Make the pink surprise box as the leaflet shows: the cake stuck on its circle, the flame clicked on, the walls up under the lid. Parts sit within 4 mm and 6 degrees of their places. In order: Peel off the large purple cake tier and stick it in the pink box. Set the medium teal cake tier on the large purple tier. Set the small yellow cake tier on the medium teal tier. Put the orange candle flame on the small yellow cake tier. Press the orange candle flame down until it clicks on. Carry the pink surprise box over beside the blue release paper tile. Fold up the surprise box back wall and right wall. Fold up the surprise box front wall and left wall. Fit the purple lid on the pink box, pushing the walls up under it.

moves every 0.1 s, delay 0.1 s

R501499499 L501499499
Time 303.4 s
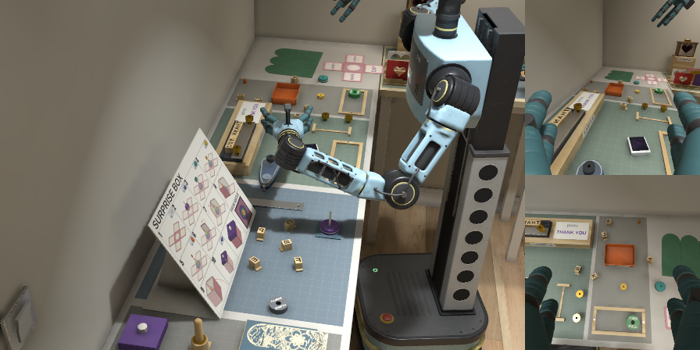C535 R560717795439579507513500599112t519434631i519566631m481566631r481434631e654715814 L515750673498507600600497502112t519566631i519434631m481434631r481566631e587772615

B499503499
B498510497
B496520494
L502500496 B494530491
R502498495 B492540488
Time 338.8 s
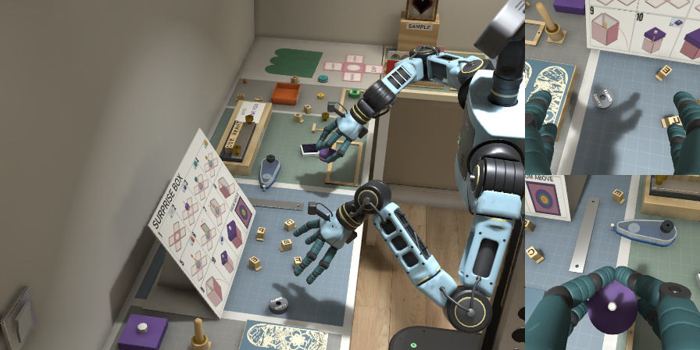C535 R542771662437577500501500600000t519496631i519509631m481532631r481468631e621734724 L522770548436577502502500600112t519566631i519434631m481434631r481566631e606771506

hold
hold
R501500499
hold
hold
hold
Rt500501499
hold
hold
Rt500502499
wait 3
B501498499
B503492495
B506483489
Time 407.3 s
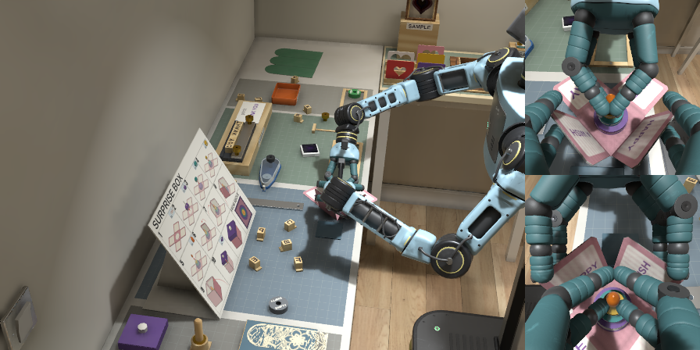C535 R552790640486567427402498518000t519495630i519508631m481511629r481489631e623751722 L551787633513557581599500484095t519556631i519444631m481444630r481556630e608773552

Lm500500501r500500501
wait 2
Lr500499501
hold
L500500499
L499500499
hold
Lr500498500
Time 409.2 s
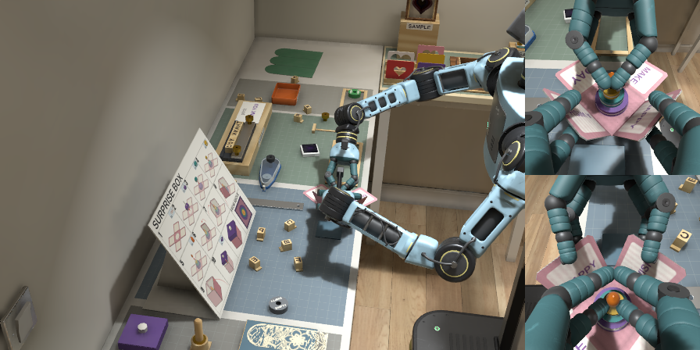C535 R552790639486567427402498518000t519495630i519508631m481511629r481489631e623751722 L549791624513557581599500484059t519541632i519465633m481465633r481535633e610773547

L496515471
L495509469
L495505468
L495503469
Ri500497498 L497502478i500499500
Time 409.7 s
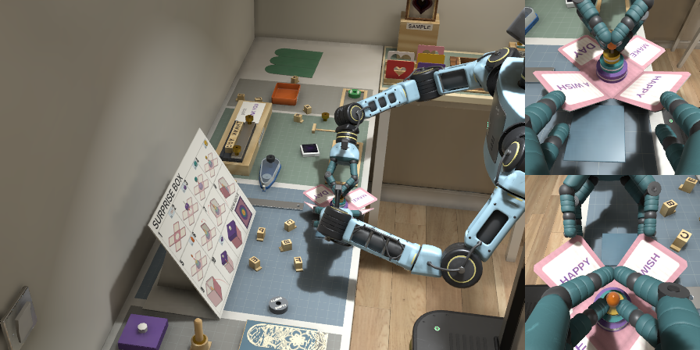C535 R552790639486567427402498518000t519495630i519508631m481511629r481489631e623751722 L547796611513557581599500484090t519553631i519447631m481447631r481553631e612773542

L498501487
hold
hold
L500499500
hold
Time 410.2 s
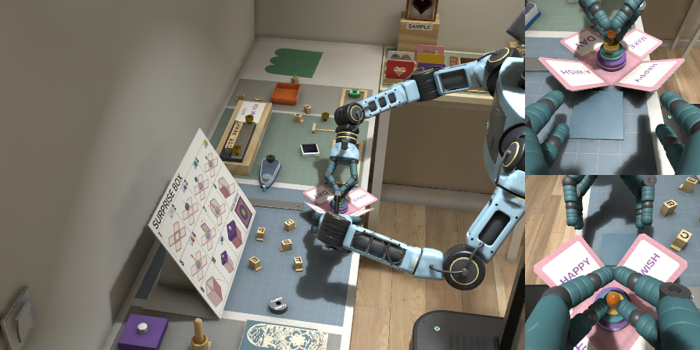C535 R552790639486567427402498518000t519495630i519508630m481511629r481489631e623751722 L547796609513557581599500484091t519553631i519446631m481446631r481554631e612772540

L500501501497500501500
L500504501492500502500
L500506502487499503500
L501508503484499503500
L501508506486499503500
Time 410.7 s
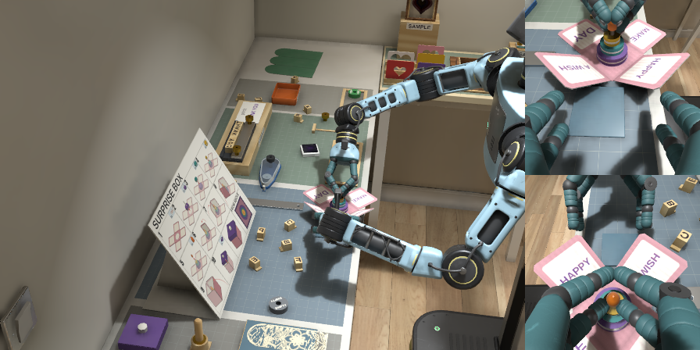C535 R552790639486567427402498518000t519495630i519508630m481511629r481489631e623751722 L547798609511567574599501484091t519553631i519446631m481446631r481554631e611771540

L502508510491500502500
L502505513499500500500
L503500514507500499500
L503496513513500497500
L503494512516500497500
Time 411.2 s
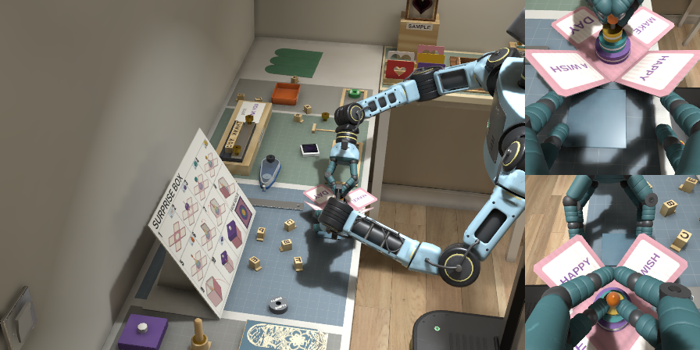C535 R552790639486567427402498518000t519495630i519508630m481511629r481489631e623751722 L548799614511567573599501485091t519553631i519446631m481446631r481554631e611772542

L502493513514500498500
L502493513509500499500
L503493514
L503493514
L503494515
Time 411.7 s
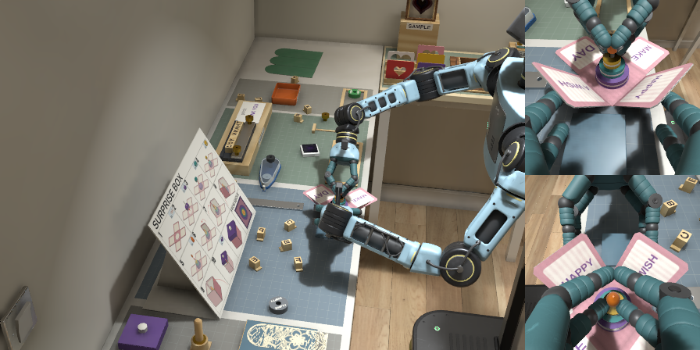C535 R552790639486567427402498518000t519495630i519508630m481511629r481489631e623751722 L549796619512558581599501485091t519553631i519446631m481446631r481554631e612774545

L503495515
L503496516
L502496516
L502496516
L503497515t500501500
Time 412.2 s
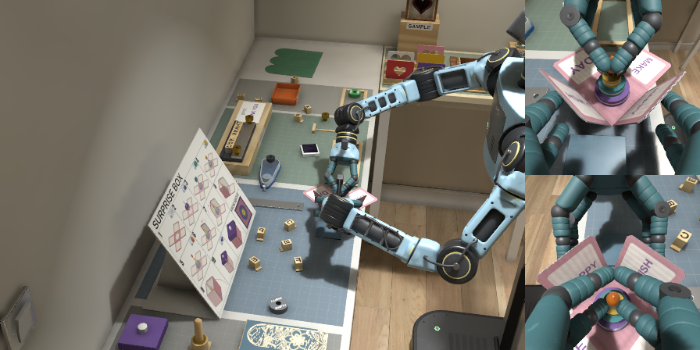C535 R552790639486567427402498518000t519495630i519508630m481511629r481489631e623751722 L549794626512558581599501485091t519554631i519446631m481446631r481554631e611774548

L503498516500500499500
L503499516
L503500516t500500499
L503500515
L502500513
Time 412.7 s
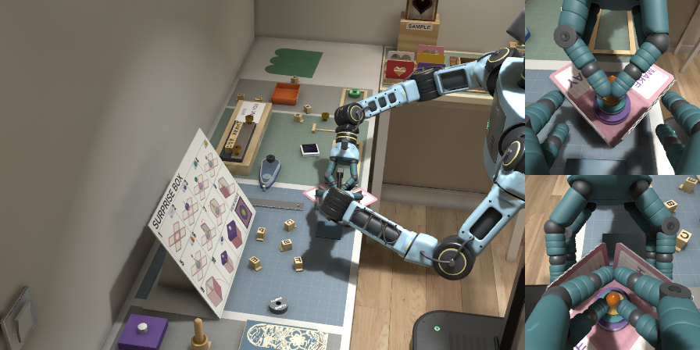C535 R552790639486567427402498518000t519495630i519508630m481511629r481489631e623751722 L551794632513558581599500484092t519554631i519446631m481446631r481554631e610774551

Ri500496499
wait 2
L501500500t500499501
hold
L500500498t500503501i500496500m500496500r500505500
L498500488t500504501i500495500
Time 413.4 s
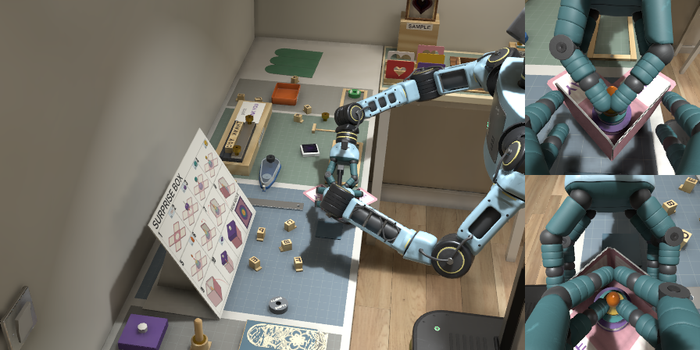C535 R552790639486567427402498518000t519495630i519508630m481511629r481489631e623751722 L551794634513557581599500485094t518555631i519445631m481446631r481554631e610774552

L496501476t500504500m500496500r500504500
L495503466t500501500i500499500
L494506462
L494510462
L494511464
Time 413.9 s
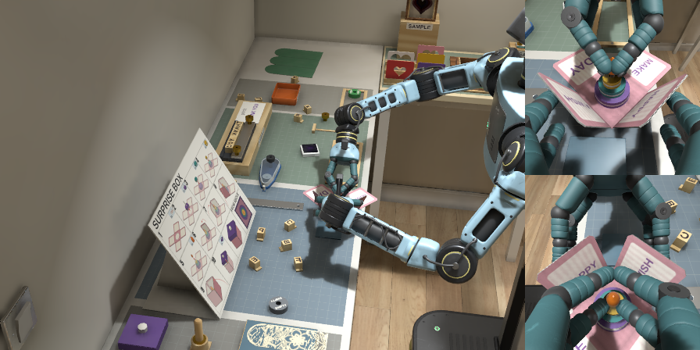C535 R552790639486567427402498518000t519495630i519508630m481511629r481489631e623751722 L549795622513557581599500485101t518559631i519442631m481442631r481558631e611774546

R502504499 L494506463497500501500
R502502499 L495500462494500501500
L496497471
hold
hold
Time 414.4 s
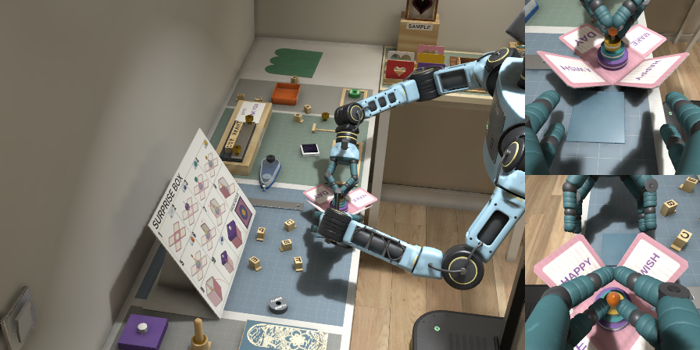C535 R552790639486567427402499518000t519495630i519508630m481511629r481490631e624750722 L547797609512561578599500485100t518558631i519442631m481442631r481558631e612772540

R501502499
R501502499500500499500
hold
hold
Rt500497501i500501500m500502501r500500499 L500490496t500489500i500512500m500512500r500488500
Rt500477504i500520504m500519504r500482503 L500479494
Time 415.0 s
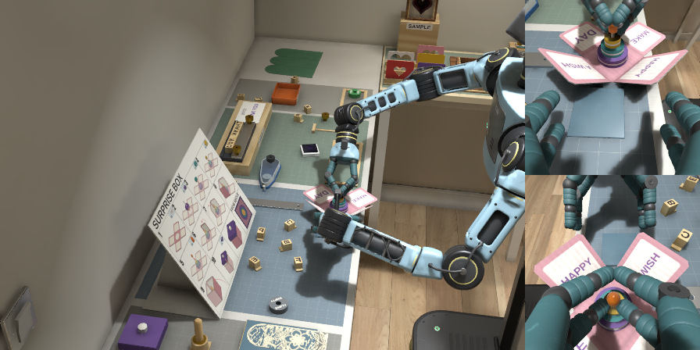C535 R552790639486567427402499518000t519495630i519508630m481511629r481490631e623750722 L547796609512562578599500485097t518556631i519443631m481443631r481557631e612772540

Rt500458503i500542502m500538503r500462502 L500472497499500501500t500489500i500512500m500512500r500488500
R501501499t500456500i500546500m500544502r500457500 L501471504498500501500t500489500i500511500m500512500r500489500
R501492500t500467497 L503474513497500501500t500489500i500512500m500512500r500488500
R502482504 L504476519497500500500t500489500i500512500m500512500r500488500
R504474514t500494498i500507498m500507498 L506478523497500500500t500489500i500512500m500512500r500488500
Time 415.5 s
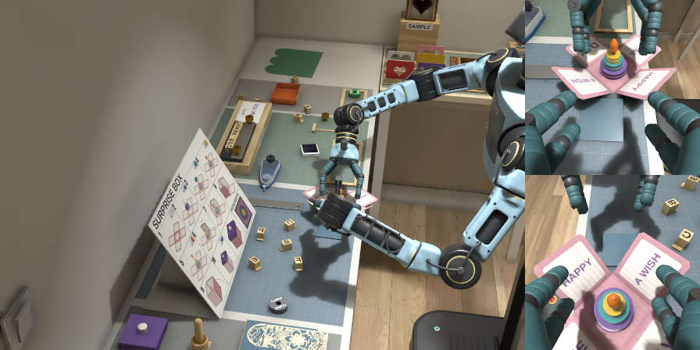C535 R552789639487567427402500518093t519445632i519554632m481553632r481447632e623750722 L547785611511564576599500485060t518538631i519462631m481462631r481538631e609770539

R506472525499500500500 L506480525497500500500t500488500i500512500m500512500r500488500
R508481538497500500500i500500499 L506484527t500488500i500512500m500512500r500488500
R509491548495499501500 L506488529498500501500t500497500i500502500m500502500r500498500
R509502554494498501500 L506494530t500490497i500514496m500514496r500486496
R509507557493498501500 L506497531t500496500i500505500m500505500r500495500
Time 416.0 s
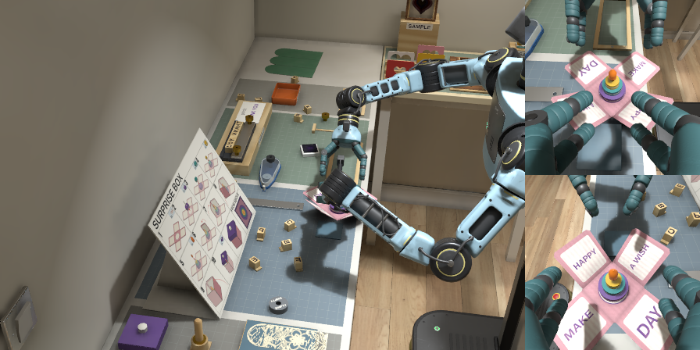C535 R555782654486564424402500518096t519444631i519556631m481556631r481445631e631747731 L549779622511567574599500485035t518525631i519474631m481475631r481526631e605769545

R509511558493498501500 L506501530t500489497i500516496m500515496r500485496
R508511555493498501500 L506503530500500500500t500500501i500500501m500499501r500500501
R506508539 L506504530t500492498i500512497m500512497r500488497
R504504521 L506504528t500504501i500495502m500495502r500505502
L504503520t500503501
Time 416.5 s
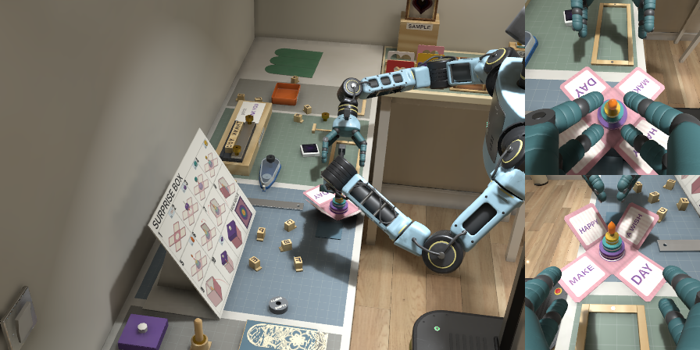C535 R557786674487557419401500515096t519444631i519556631m481556631r481445631e639747735 L551781634511567573599500485013t518516630i519486629m481486629r481514629e603770552

Lr500507502
hold
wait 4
L502499498
R501499498
hold
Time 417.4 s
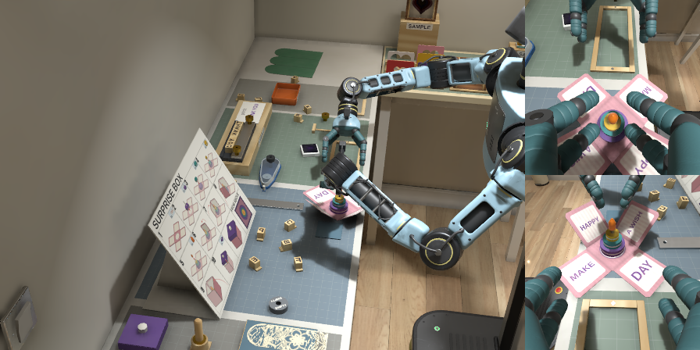C535 R557786674488557419401500515096t519444631i519556631m481556631r481445631e639747735 L551781637511567573599500485025t518521631i519480631m481479631r481521631e603770553

hold
hold
L502507506
L503513511
L503519514
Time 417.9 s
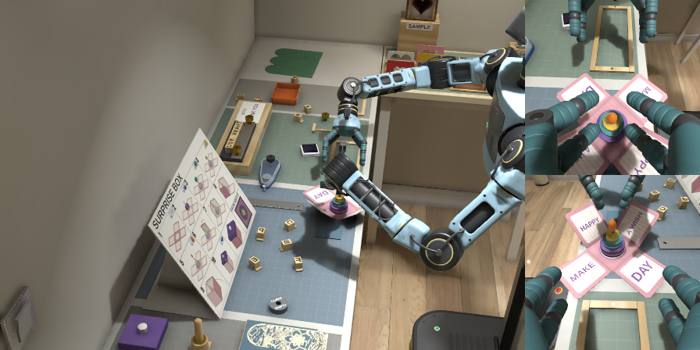C535 R557786674488557419401500515096t519444631i519556631m481556631r481445631e639747735 L552783638511567573599500485025t518521631i519480631m481479631r481521631e603770554

L503519513
L502518508
L502514504
L501509500
hold
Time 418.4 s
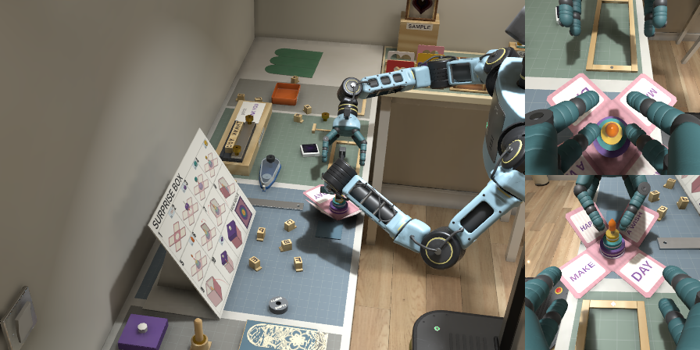C535 R557786674488557419401500515096t519444631i519556631m481556631r481445631e639747735 L552789642511567573599500485025t518521631i519480631m481479631r481521631e605772556

L501501499
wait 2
Lt500495500i500505500m500505500r500495500
hold
Lt500495500i500505500
Lt500495500i500505500m500505500r500495500
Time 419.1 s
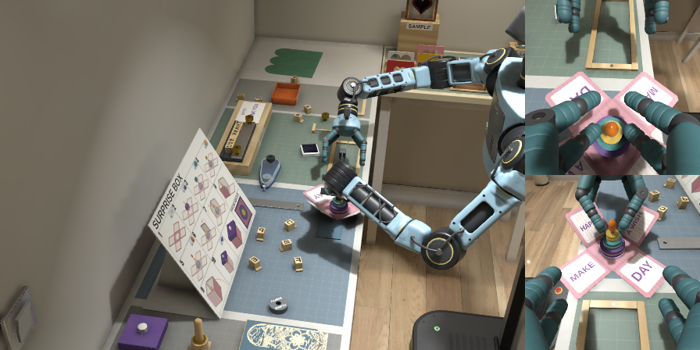C535 R557786674488557419401500515096t519444631i519556631m481556631r481445631e639747735 L552790642511567573599500485017t518517631i519483631m481483631r481517631e605772556

Lt500495500i500505500m500505500r500495500
Lt500495500i500505500m500505500r500495500
Lt500495500i500505500m500505500r500495500
Lt500495500i500505500m500500499r500501500
L500500500t500495500i500505500m500500499r500501500
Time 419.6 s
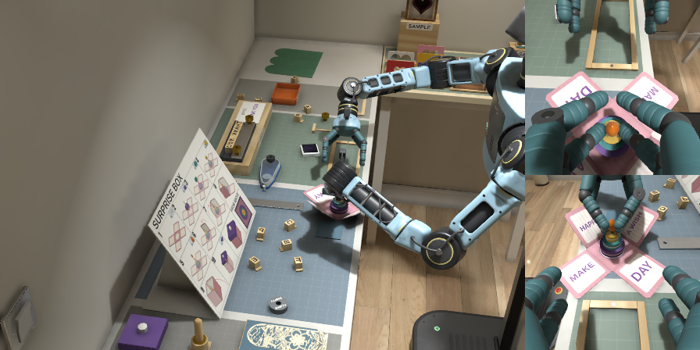C535 R557786674488557419401500515096t519444631i519556631m481556631r481445631e639747735 L552790642511567573599500485004t518510631i519490631m481487632r481513632e605772556

Lt500495500i500505500
Lt500498499i500504498m500506498r500493498
L501499499t500494496i500511494m500514495r500484494
Lt500499498i500504497m500506498r500492497
Lr500494498
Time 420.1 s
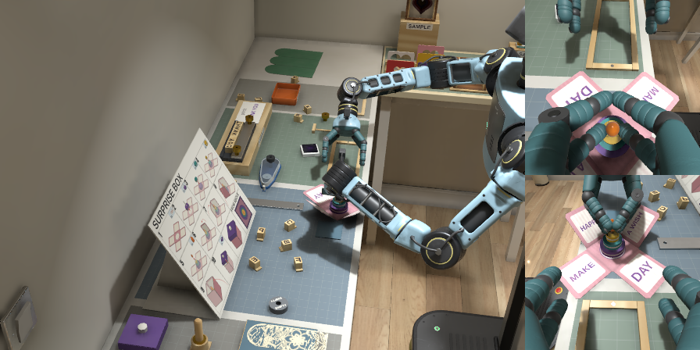C535 R557786674488557419401500515096t519444631i519556631m481556631r481445631e639747735 L552790642511567573599500485000t518506630i519494630m481488631r481512631e605772556

Li500502499
hold
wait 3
L500497497504500499500
L500495494508500499500
L499494491511500498500
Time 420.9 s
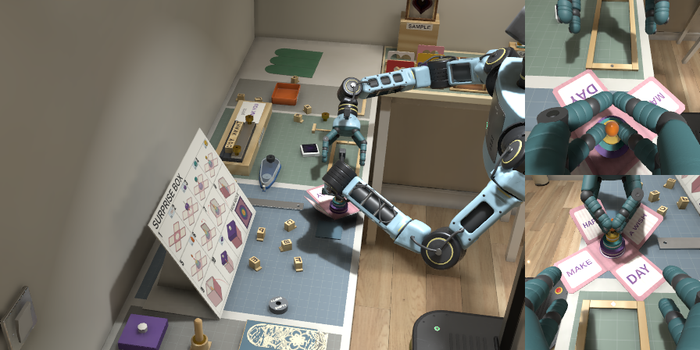C535 R557786674488557419401500515096t519444631i519556631m481556631r481445631e639747735 L552790642511566575599500485000t518507630i519493630m481487631r481512631e606772555

L500494490513500498500
L499494489513500498500
L500495490513500498500
hold
L500498496
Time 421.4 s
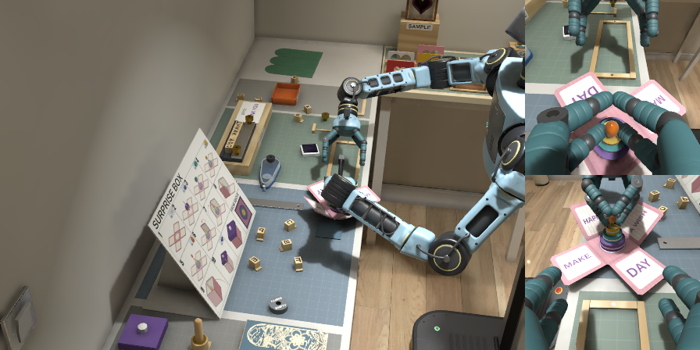C535 R557786674488557419401500515096t519444631i519556631m481556631r481445631e639747735 L551787638513551585599500485000t518507630i519493630m481487631r481512631e609774553

hold
hold
hold
R505511495500505500500 L501497499
R510523491500509500500 L501495499
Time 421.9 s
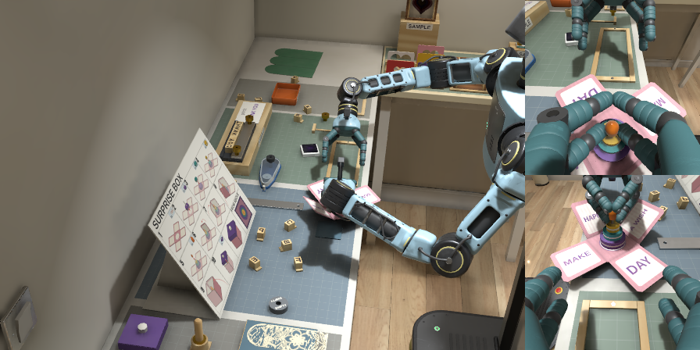C535 R557786674487557419401500515096t519444631i519556631m481556631r481445631e639747735 L551787638513549586599500485000t518507630i519493630m481487631r481512631e610774553

R513531487500512500500
R512530484500512501500
R507522482500509500500
R501513480 L501499500
R496506480e491504494
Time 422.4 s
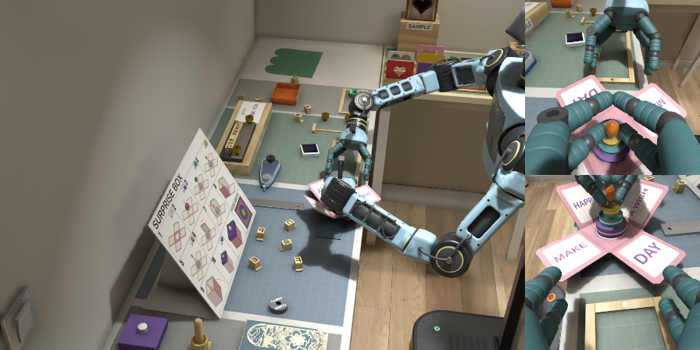C535 R560797668476557422404500529096t519444631i519556631m481556631r481444631e645751736 L551786638513549586599500485000t518507630i519493630m481487631r481512631e609774553

R495502481 L501500500
R496501486 L501504501498500501500
R499500492 L502508503495500501500
L502509505492500501500
L503508507490500501500
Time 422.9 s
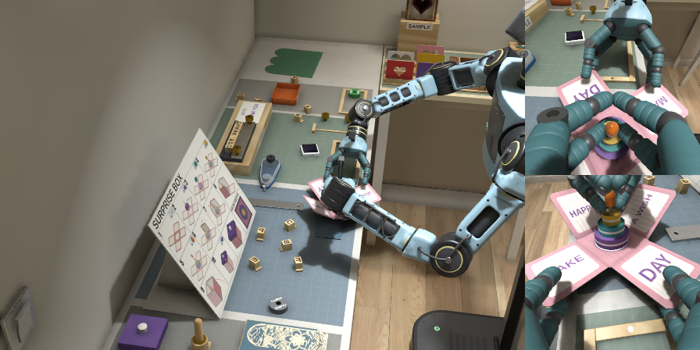C535 R559798662476557422405500530096t519444631i519556631m481556631r481444631e642751734 L551787638513552584599500485000t518507630i519493630m481487631r481512631e609774554

L503507507489500502500
L502507507489500502500
L502507506490500502500
R500498498r500499500 L501508505492500502500
R499493495 L501506503494500501500
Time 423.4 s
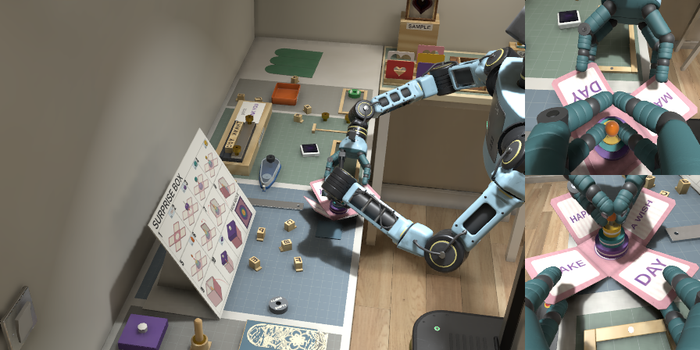C535 R559798662475557422405500530096t519444631i519556631m481556631r481444631e642751734 L552790642511565575599500485000t518507630i519493630m481488630r481512631e606772555

R498487491
R496484487 Lm500505499
R495484485
R495485483
R495486482
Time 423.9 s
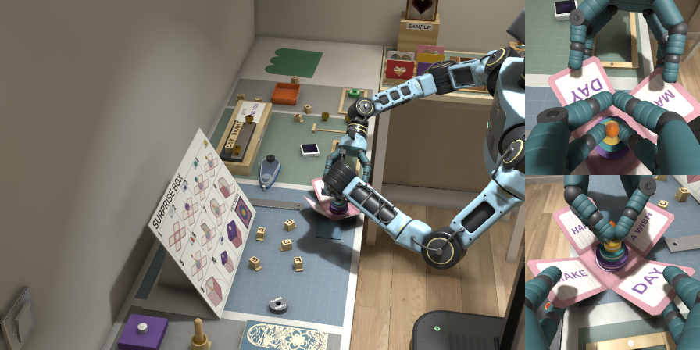C535 R558793658475557422405500530096t519444631i519556631m481556631r481444631e639751733 L552791642511567573599500485000t518507630i519493630m481488630r481511631e605772556

R494488481
R494489480
R494491480
R494492482r500500499
R495494485
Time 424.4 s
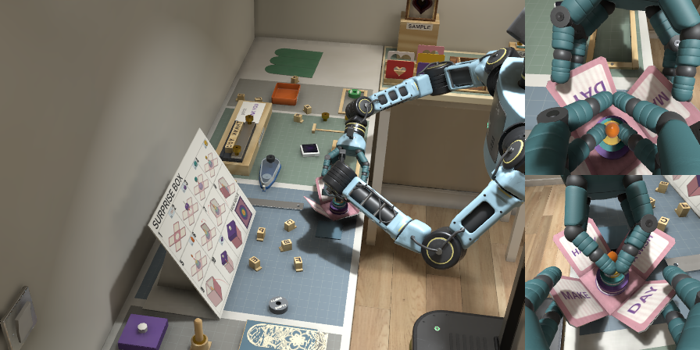C535 R555788651475557422405500530096t519444631i519556631m481556631r481444631e635751731 L552791642511567573599500485000t518507630i519493630m481488630r481511631e605772556

R496496488m500499500
Rm500499501
hold
Rr500500501
hold
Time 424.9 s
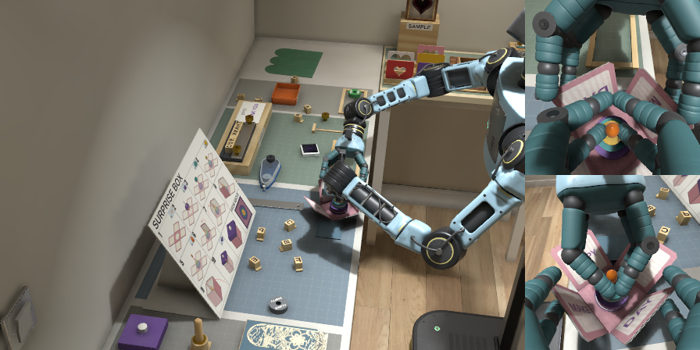C535 R554787647475557422405500530096t519444631i519556631m481556632r481443631e633751730 L552791642511567573599500485000t518507630i519493630m481488630r481511631e605772556

hold
Rr500501500
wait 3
R503504509t500498500i500502500m500502499r500498500
R506508519
R508512526
R509514528
R509516527
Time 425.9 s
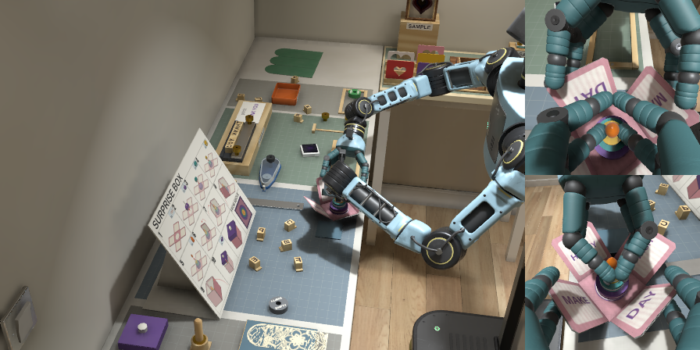C535 R556790653475557422405500530100t519442631i519558631m481558631r481441631e637751732 L552791642511567573599500485000t518507630i519493630m481488630r481511631e605772556

R509518527
R509514527
R510510529 L501504500
R510505530 L501503500
R510503530 L501501500
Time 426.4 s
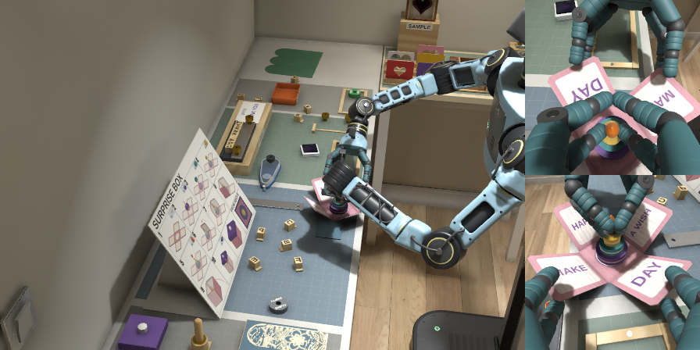C535 R559795664475557422405500530100t519442631i519558631m481558631r481441631e644750736 L552791642511567573599500485000t518507630i519493630m481488630r481511631e605772556

R507501522
L501501500
hold
L501501500
hold
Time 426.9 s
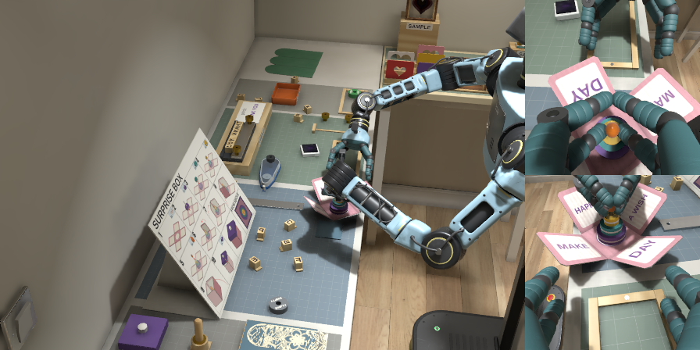C535 R561796671475557422405500530100t519442631i519558631m481558631r481441631e647749737 L552790642511567573599500485000t518507630i519493630m481488631r481512631e605772556

hold
R502484502 Lt500500499i500501499m500504499r500496499
R503468504 Lt500508501i500493501m500497500r500503500
R503455506 Lt500516501i500484501m500489500r500511500
R503451506 L501499499t500517501i500482501m500487500r500513500
R503450506 L500489495m500486500r500514500
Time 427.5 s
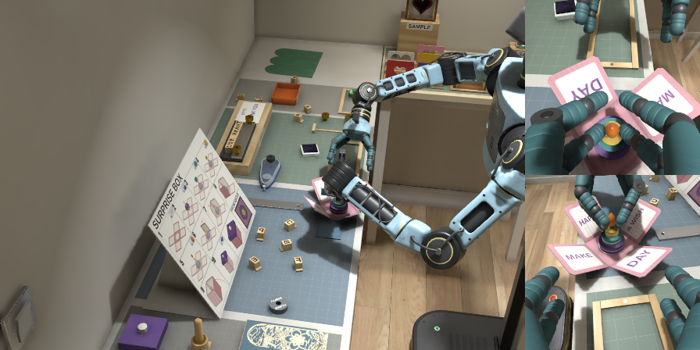C535 R562784673475558422405500530100t519442631i519558631m481558631r481441631e648744740 L552791642511567573599500485022t518520631i519482631m481481631r481519631e605772556

R504452506e503479509 L499475490r500508500
R503465504 L498463483m500497500r500503500
R503481502 L498457478
L499458473498496498500
R501498499 L500462468496491497500
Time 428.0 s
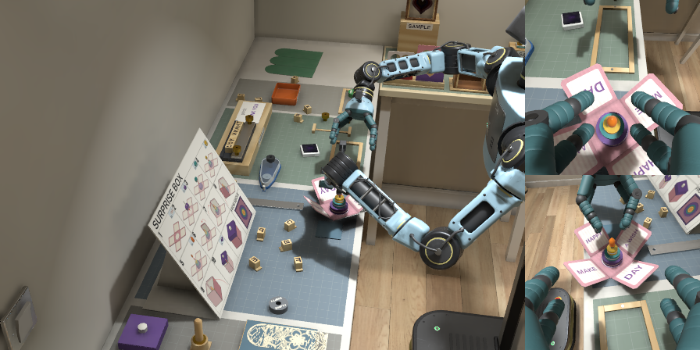C535 R563772675475558422405500530100t519442631i519558631m481558631r481441631e649738743 L551778636511568573599500486034t518525631i519475631m481474631r481526631e602769552

L501473460493486494500
L502485454492482493500
L502493449491480492500
L502497447490479492500
L501499447489479492500
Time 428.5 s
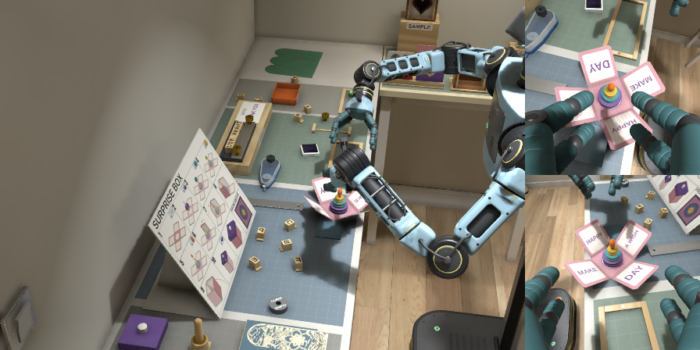C535 R563771675476557422405500530100t519442631i519558631m481558631r481441631e649739743 L551770618500575567599491511035t518525631i519475631m481474631r481526631e605767541

L501499447489478492500
L501499447489478491500
L502499447490478491500
L502498447489479491500e509485467
L501499447489479492500e509482466
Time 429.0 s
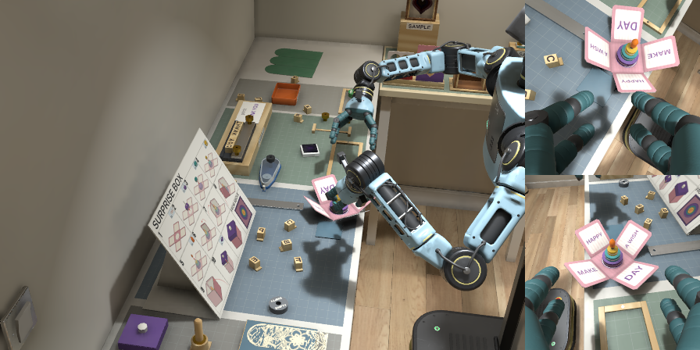C535 R563772675476557422405500530100t519442631i519558631m481558631r481441631e649739743 L552770596491584554589483542035t518525631i519475631m481474631r481526631e610764529

L501498447489479492500e509475462
L501499447490478492500e511473464
L501498448490478492500e511467463
L501498448489479492500e511468468
L501498448489479492500e510472474
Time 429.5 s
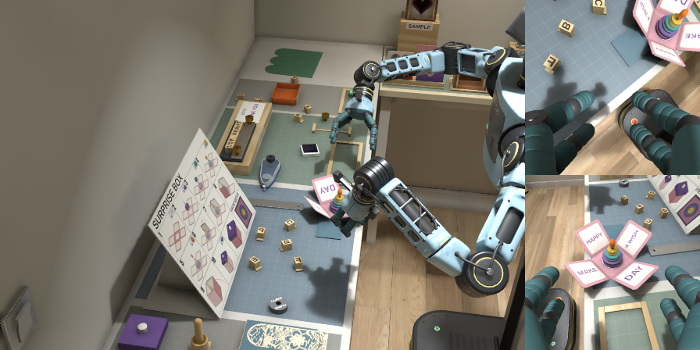C535 R563771675476557422405500530100t519442631i519558631m481558631r481441631e649739743 L552770574487592538570482569035t518525631i519475631m481474631r481526631e615753514

L501498448489479492500e511471476
L501498448489478492500e511468477
L501497448489478492500e510470480
L501497448489479492500e509471483
L501498448490479492500e509469484
